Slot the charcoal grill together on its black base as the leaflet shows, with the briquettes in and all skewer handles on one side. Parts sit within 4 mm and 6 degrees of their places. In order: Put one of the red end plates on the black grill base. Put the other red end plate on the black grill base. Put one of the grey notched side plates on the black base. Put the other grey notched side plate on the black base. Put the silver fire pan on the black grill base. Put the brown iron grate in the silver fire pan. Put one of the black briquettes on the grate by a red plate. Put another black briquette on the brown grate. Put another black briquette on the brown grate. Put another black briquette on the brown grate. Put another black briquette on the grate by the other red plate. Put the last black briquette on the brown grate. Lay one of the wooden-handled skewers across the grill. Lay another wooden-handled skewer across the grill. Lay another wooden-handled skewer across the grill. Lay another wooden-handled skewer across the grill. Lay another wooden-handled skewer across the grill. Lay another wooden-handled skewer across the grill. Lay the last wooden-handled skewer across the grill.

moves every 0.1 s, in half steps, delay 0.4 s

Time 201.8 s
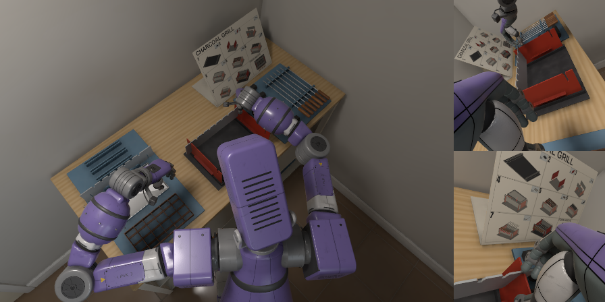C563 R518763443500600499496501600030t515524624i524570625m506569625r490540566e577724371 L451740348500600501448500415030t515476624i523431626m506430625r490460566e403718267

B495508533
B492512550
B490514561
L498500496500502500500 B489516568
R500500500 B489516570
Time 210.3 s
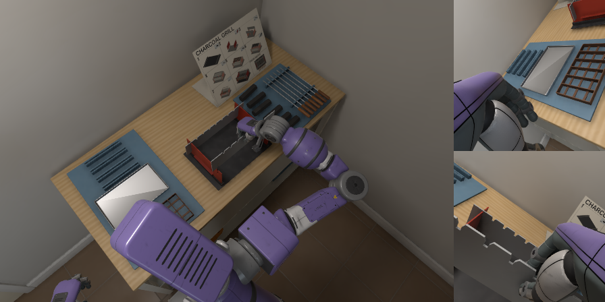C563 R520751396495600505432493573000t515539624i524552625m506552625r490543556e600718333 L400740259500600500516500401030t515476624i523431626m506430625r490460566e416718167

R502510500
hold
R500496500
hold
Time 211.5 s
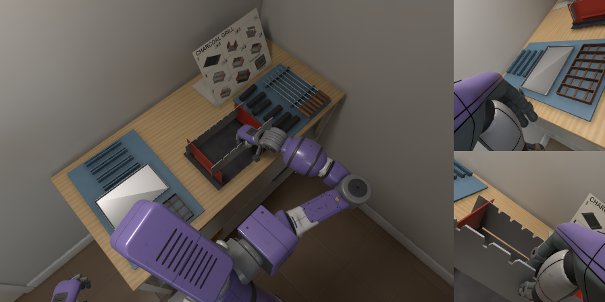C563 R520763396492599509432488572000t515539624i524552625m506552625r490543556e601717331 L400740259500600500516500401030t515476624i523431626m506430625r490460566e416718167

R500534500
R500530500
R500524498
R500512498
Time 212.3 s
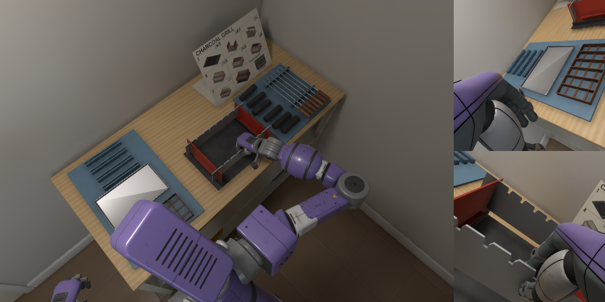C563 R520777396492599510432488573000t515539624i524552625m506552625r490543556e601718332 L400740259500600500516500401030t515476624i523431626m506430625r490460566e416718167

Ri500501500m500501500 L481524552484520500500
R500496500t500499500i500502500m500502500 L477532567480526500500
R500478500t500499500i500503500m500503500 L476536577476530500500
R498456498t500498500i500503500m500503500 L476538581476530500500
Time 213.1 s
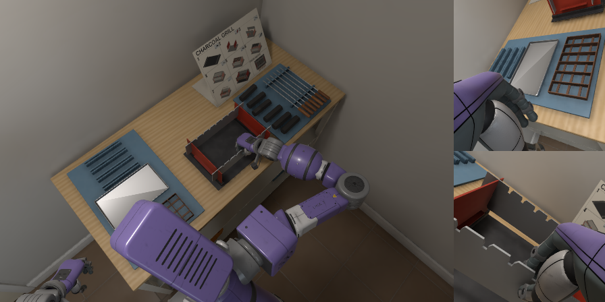C563 R520774396492599510432488573003t515536624i524555626m506555626r490543556e601717331 L395748274499599483494483402030t515476624i523431626m506430625r490460566e393720192

R431486491486466485500 L478540579477532508500
R431494489488466485500r500499504 L478538579477530510500
R430498487490464483500 L478538579479530512500
R430500487490466481500 L478536579479532512500
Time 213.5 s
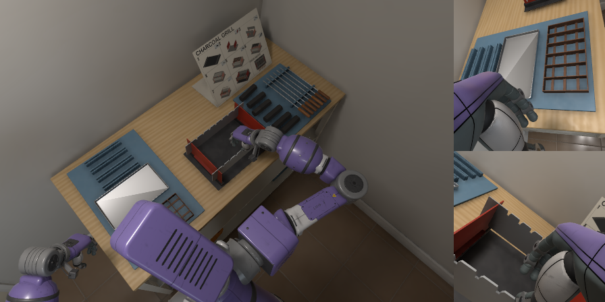C563 R513760395497600504423495564028t515525624i524568626m506568626r490542561e596718341 L389755290491594467474466410030t515476624i523431626m506430625r490460566e384723218

R431500489492466481500 L478538577479532514500
R431500489494466482500 L479538576481532514500e524496602
R430500487494466482500 L479538574483530516500e530494598
R430502485496466480500 L479534570485528516500
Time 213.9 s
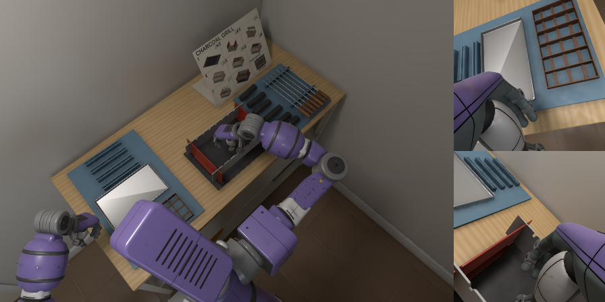C563 R499759392509600497410510542030t515524624i524569626m506569626r490540566e582720357 L384763306476586456458449425030t515476624i523431626m506430625r490460566e384724242

R430502485498464480500 L484530558487524513500
R430500485498466480500e405494534 L488520539493518511500
R430500483500466480500 L494510521497510506500
R432500483502466480500
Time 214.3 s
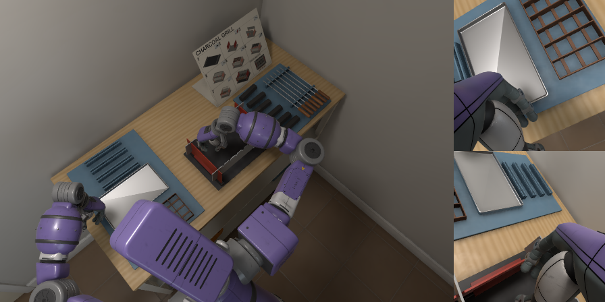C563 R485759390524597496405524518030t515524624i524569626m506569626r490540566e563722369 L379771322457576451449435443030t515476624i523431626m506430625r490460566e390724264

R432502485502466482500
R430502485504466481500
R430502483506466481500
R432502483506466481500
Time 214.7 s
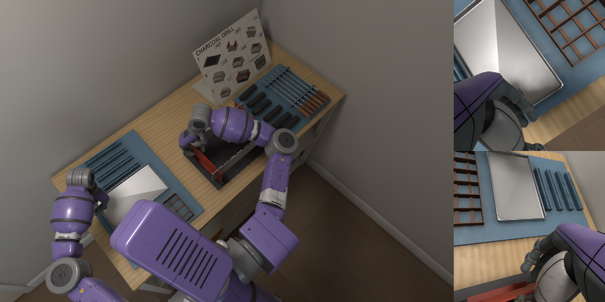C563 R471759387538592503408538494030t515524624i524569626m506569626r490540566e542721375 L377774329448570452448429453030t515476624i523431626m506430625r490460566e394724271

R432502483506466483500
R432504483508464483500
R432508483510464483500
R434518482512466483500
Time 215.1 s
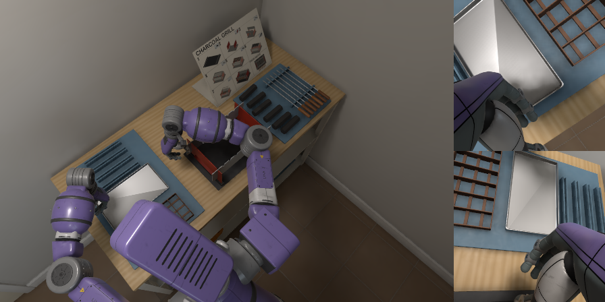C563 R457759384549586516418551474030t515524624i524569626m506569626r490540566e521720376 L377774329447571453448429453030t515476624i523431626m506430625r490460566e394724271

R438542484513468485500e424502467
R446562485511472487500
R465566491507482493500
R485554495504492498500
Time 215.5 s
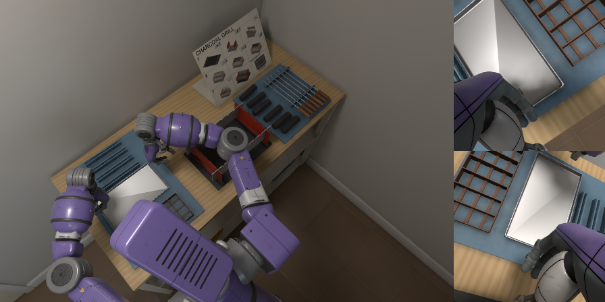C563 R443760382553578533434563458030t515524624i524569626m506569626r490540566e501718370 L377774329447571453448429453030t515476624i523431626m506430625r490460566e394724271

R498532498 L500500500
R500512500
hold
hold
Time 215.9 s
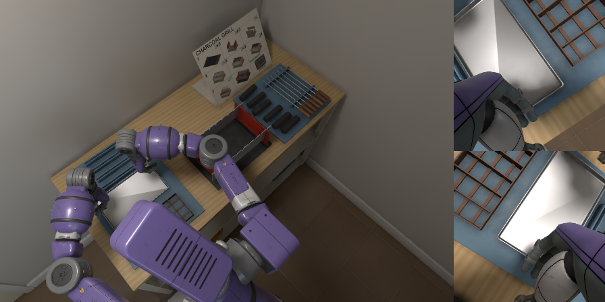C563 R433772380553571547447571453030t515524624i524569626m506569626r490540566e491722366 L377774329447571453448429453030t515476624i523431626m506430625r490460566e394725271

hold
hold
hold
L500502502
hold
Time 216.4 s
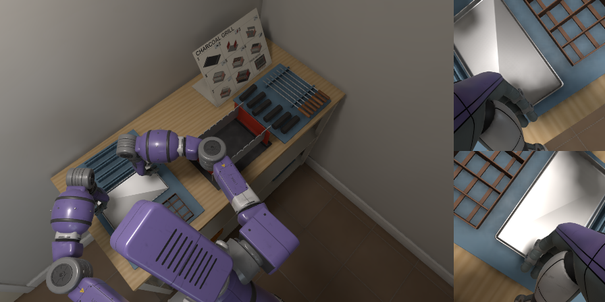C563 R433774380552571547447571453030t515524624i524569626m506569626r490540566e491723366 L377774329447571453448429453030t515476624i523431626m506430625r490460566e394725271

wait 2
Lt500501500i500498500
Lt500509502i500489502m500494501r500501505
Lt500521502i499480502m499482502r499498527
Lt500529500i498471499m498473501r497472551
Lt500527497i498475496m498471499r496443549
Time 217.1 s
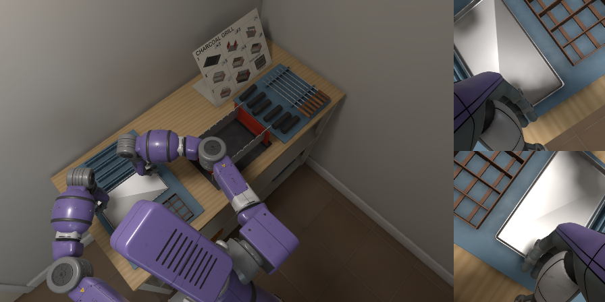C563 R433774380552571547447571453030t515524624i524569626m506569626r490540566e491723366 L377774329447571453448429453030t515476624i523430626m506430625r490460566e394725271

Lm498480498r498443527
Lr500460505
Lt500503499r501482498
Li500499500
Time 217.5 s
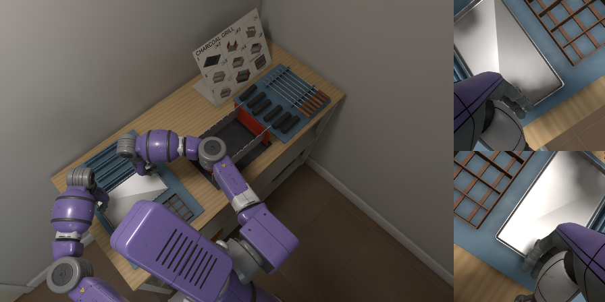C563 R433774380552571547447571453030t515524624i524569626m506569626r490540566e491723366 L377774329447571453448429453087t515504625i522401626m505404627r487435617e394725271

Rt500499501i500502501 Lr500497499
Rt500492502i499511502m500506501r500499505
Rt500479502i498524502m500518502r499502527 Lr500499500
Rt501472500i497527499m499529501r498528551
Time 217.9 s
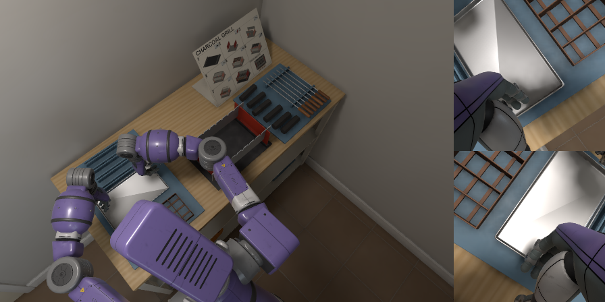C563 R433774380552571547447571453030t515524624i524569626m506569626r490540566e491723366 L377774329447571453448429453096t515512623i521394624m504394625r487395622e394725271

Rt501472497i498524496m498524500r498557549
Rm498520497r499558527
Rr499540505
Rr500516498
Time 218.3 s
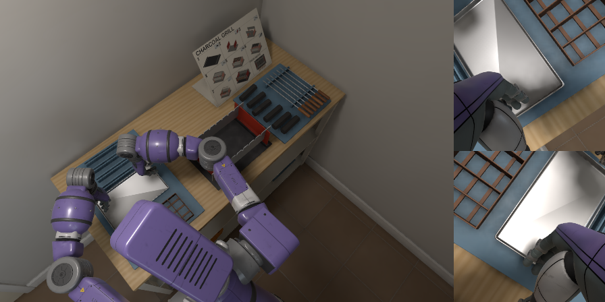C563 R433774380552571547447571453070t515505627i522593628m506587628r489543596e491723366 L377774329447571453448429453096t515512623i521394624m504394625r487393622e394725271

Rr500508498
Ri500503499r500504499
hold
hold
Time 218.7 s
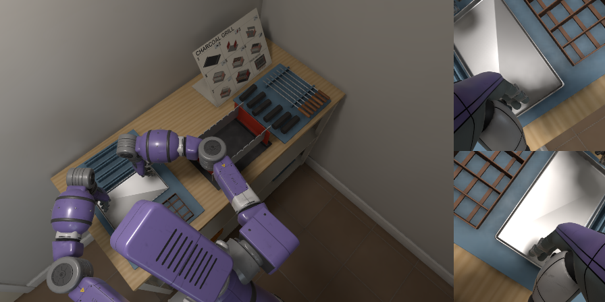C563 R433774380552571547447571453096t515488623i521603625m504606625r488603623e491723366 L377774329447571453448429453096t515512623i521394624m504394625r487393622e394725271

hold
hold
hold
hold
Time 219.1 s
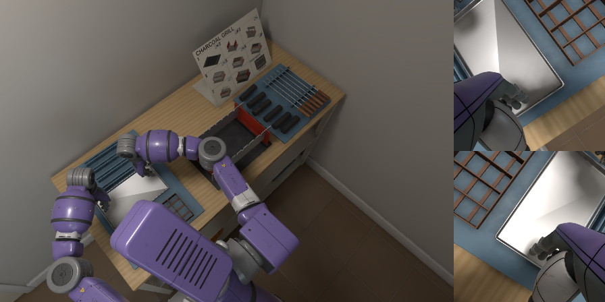C563 R433774380552571547447571453096t516488623i521605624m504607625r488607621e491723366 L377774329447571453448429453096t515512623i521394624m504394625r487393622e394725271

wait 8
R500502500 L500504500
R498520502500498500500 L500520500
R498540504 L500538500
R498556502 L500554500
R500556502 L498556498
R507542505 L493542493
R513518513 L489518489
R518504516 L484506485
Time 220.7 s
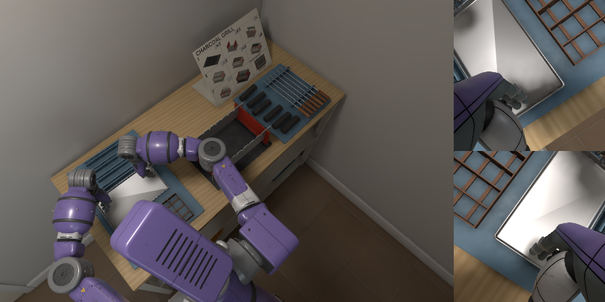C563 R433780380552571548448571452096t516488623i521605624m504607625r488607621e491727366 L377780329448571452448429453096t515512623i521394624m504394625r487393622e394728271

R518502516m500500501 L482502484
R516502517 L480502484e492494485
R518504516 L480504482
R516504517 L482504484m500503501
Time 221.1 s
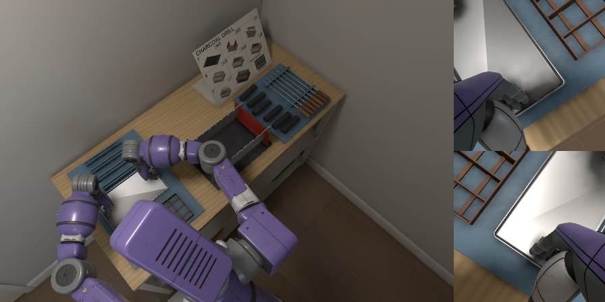C563 R435787382552571548448571452096t516488623i521605624m504606625r488607621e493730367 L375787328448571453448429453096t515512623i521394624m504394625r487393622e394731269

R513506513502502496500i500495502m500495502 Li499505502
Rm500493502r500497501 Li499507503m501507503r500504501
Ri499493503m500492502r500496501 Li499509503m501508503
R511504511i499492503m501491503 L489504489i500510503m501509503r500505501
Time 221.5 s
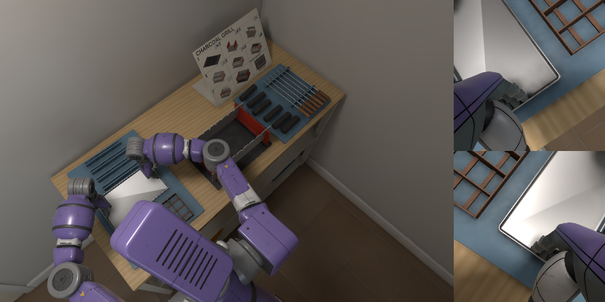C563 R437786383550573547447569451096t515487623i521610623m504611624r487609621e496729368 L373786326448572455446431452096t515512623i521389622m504389624r487391621e392730267

R511486511i500491503m501490503r500496501 L487488489i500510504m501510503r500505501
R511464513i500490504r500495501e500474502 L487464489i500510503m501510502r500505501
R514432517i500488504m500487503r500494502 L493430491495496507500m501512502
R518408522506500495500i499487504m500486503 L501408492497494506500i499512504m500513503r501505502
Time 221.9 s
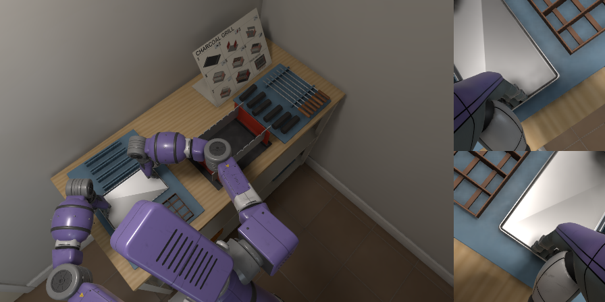C563 R437786384550573547446568450096t515487623i521610622m504611624r487609621e496730368 L373786326449573455446432451096t515512623i521390622m504389624r487391621e392730267

R527400533504496496500i499486505m500484503r500494502 L516400498496492504500i499513504m500514503
R535402547504492496500i499486505m500484503r500494502 L531402505494488505500m500515503
R546418562505490493500i500485505m500483503 L551416511494484505500i499514504m500516502r500505502e515450527
R554430575505486493500i500485505m500483502 L566428516494480505500i499515504m500516502e521442530
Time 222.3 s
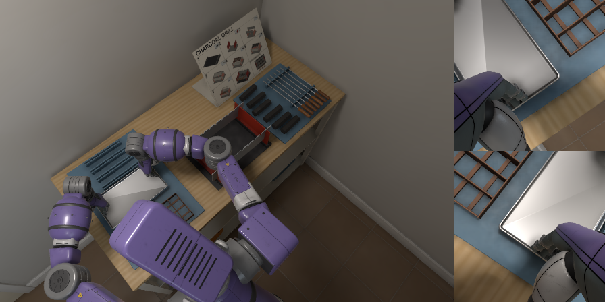C563 R437777384550573547447568450096t516488623i521611622m504612624r487609621e497723369 L374777326449573454446431451096t515512623i521390622m504389624r487392621e392725267

R561444584506484495500m500483502r501495501 L576444521492478505500m500517502r500505501e527444531
R561458586506482495500i500486504e541474512 L581460522492476505500i500516504e534450537
R563472590505482493500i500486504m500483501r501496501 L587472523492474505500m501517502e536462541
R561468590508482495500i500485504 L587470525494474505500i500517504m501518502r501504501e540456538
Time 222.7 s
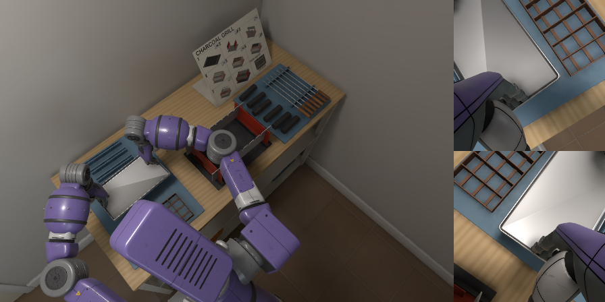C563 R442758392546573551451568446096t516488623i521608623m504610625r487607622e501715370 L384758330452573451450432447096t515512623i521391623m504390625r487393622e395715272

R563482586508482495500m500482501 L587482523492476505500
R558478581508484495500i499484504r500497501 L581480522492478505500m500518502
R547484568508488495500m500482502 L562486514492482505500m500519502
R535490553508492495500m500481502 L539490506492486505500r500503501
